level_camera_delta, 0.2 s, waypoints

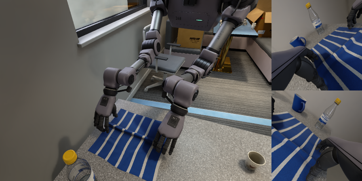R -147 529 458, 0 100 1, -39 1 -92, 81, tips 15 -1 124, 25 95 125, 5 96 125, -15 97 122, -38 95 107. L 83 529 357, -8 100 4, 58 1 81, 84, tips 15 4 124, 25 -93 126, 5 -97 126, -15 -96 121, -37 -90 109. Base. Camera 561, -3 60 80, 100 6 0

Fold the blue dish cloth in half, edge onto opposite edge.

R499502499500500500486t500504501i499490500m500489500r501490500l502493503 L499502498500500500484t500493500i499509500m500511500r501510500l502507501 B500500500
